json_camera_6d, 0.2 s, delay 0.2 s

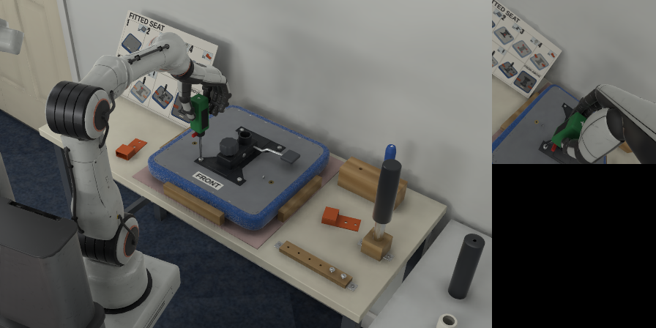R -133 -154 1823, 0 76 65, 62 -51 60, 35, tips 24 39 176, 29 96 178, 5 95 178, -18 89 173, -39 92 155. Base. Camera 1298, 0 -77 -64
{"arm": {"position": [-0.133, -0.154, 1.823], "rotation": [-0.788, -0.401, 0.468, 0.616, -0.507, 0.603], "gripper": 0.035, "thumb": [0.024, 0.039, 0.176], "index": [0.029, 0.096, 0.178], "middle": [0.005, 0.095, 0.178], "ring": [-0.018, 0.089, 0.173], "little": [-0.039, 0.092, 0.155]}, "base": [0.000, 0.000, 0.000]}

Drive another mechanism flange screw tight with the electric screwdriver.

{"arm": {"position": [-0.133, -0.149, 1.826], "rotation": [-0.787, -0.400, 0.469, 0.617, -0.503, 0.606], "gripper": 0.020, "thumb": [0.025, 0.071, 0.166], "index": [0.029, 0.074, 0.171], "middle": [0.005, 0.085, 0.174], "ring": [-0.018, 0.090, 0.173], "little": [-0.039, 0.093, 0.155]}, "base": [0.000, 0.000, 0.000]}
